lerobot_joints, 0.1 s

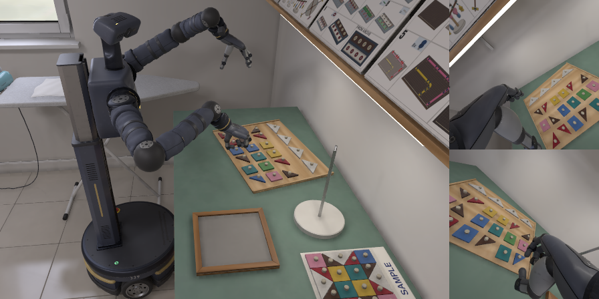R joints 96 82 -90 126 65 -67 49, 487 -334 966, 5 0 -100, 100 0 5, 13, tips 17 27 107, 17 67 108, 6 44 74, -10 40 66, -22 39 60. L joints 118 -1 -74 68 76 -101 67, 539 -89 1218, 0 0 -100, -100 0 0, 96, tips 15 12 123, 21 -106 124, 4 -106 125, -13 -107 122, -28 -104 102. Torso joints 624. Base. Camera 122 -1438 1740, 22 80 -56, 97 -26 2
{"right_j1.pos": 95.8, "right_j2.pos": 81.7, "right_j3.pos": -89.7, "right_j4.pos": 125.5, "right_j5.pos": 65.2, "right_j6.pos": -66.6, "right_j7.pos": 49.2, "right_grip.pos": 13, "right_thumb_x.pos": 17.0, "right_thumb_y.pos": 27.3, "right_thumb_z.pos": 106.5, "right_index_x.pos": 17.4, "right_index_y.pos": 66.8, "right_index_z.pos": 107.9, "right_middle_x.pos": 6.2, "right_middle_y.pos": 43.6, "right_middle_z.pos": 74.5, "right_ring_x.pos": -9.7, "right_ring_y.pos": 40.1, "right_ring_z.pos": 66.1, "right_little_x.pos": -21.5, "right_little_y.pos": 39.1, "right_little_z.pos": 60.1, "left_j1.pos": 118.4, "left_j2.pos": -1.0, "left_j3.pos": -74.4, "left_j4.pos": 68.4, "left_j5.pos": 75.9, "left_j6.pos": -101.3, "left_j7.pos": 66.9, "left_grip.pos": 100, "left_thumb_x.pos": 15.1, "left_thumb_y.pos": 12.0, "left_thumb_z.pos": 123.1, "left_index_x.pos": 21.1, "left_index_y.pos": -105.7, "left_index_z.pos": 124.2, "left_middle_x.pos": 4.0, "left_middle_y.pos": -106.2, "left_middle_z.pos": 125.3, "left_ring_x.pos": -12.5, "left_ring_y.pos": -106.9, "left_ring_z.pos": 121.6, "left_little_x.pos": -28.1, "left_little_y.pos": -104.4, "left_little_z.pos": 102.2, "t1.pos": 624.2, "forward.pos": 0.0, "left.pos": 0.0, "turn_left.pos": 0.0}

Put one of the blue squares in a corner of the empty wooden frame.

{"right_j1.pos": 95.8, "right_j2.pos": 81.7, "right_j3.pos": -89.7, "right_j4.pos": 125.5, "right_j5.pos": 65.2, "right_j6.pos": -66.6, "right_j7.pos": 49.2, "right_grip.pos": 13, "right_thumb_x.pos": 16.8, "right_thumb_y.pos": 27.5, "right_thumb_z.pos": 106.7, "right_index_x.pos": 16.7, "right_index_y.pos": 66.7, "right_index_z.pos": 108.1, "right_middle_x.pos": 6.1, "right_middle_y.pos": 43.6, "right_middle_z.pos": 74.6, "right_ring_x.pos": -9.7, "right_ring_y.pos": 39.9, "right_ring_z.pos": 66.5, "right_little_x.pos": -21.4, "right_little_y.pos": 39.1, "right_little_z.pos": 60.2, "left_j1.pos": 118.4, "left_j2.pos": -1.1, "left_j3.pos": -74.4, "left_j4.pos": 68.4, "left_j5.pos": 75.9, "left_j6.pos": -101.3, "left_j7.pos": 66.9, "left_grip.pos": 100, "left_thumb_x.pos": 15.1, "left_thumb_y.pos": 12.0, "left_thumb_z.pos": 123.1, "left_index_x.pos": 21.1, "left_index_y.pos": -105.7, "left_index_z.pos": 124.2, "left_middle_x.pos": 4.0, "left_middle_y.pos": -106.2, "left_middle_z.pos": 125.3, "left_ring_x.pos": -12.5, "left_ring_y.pos": -106.9, "left_ring_z.pos": 121.6, "left_little_x.pos": -28.1, "left_little_y.pos": -104.4, "left_little_z.pos": 102.2, "t1.pos": 624.2, "forward.pos": 0.2, "left.pos": 0.0, "turn_left.pos": 6.2}
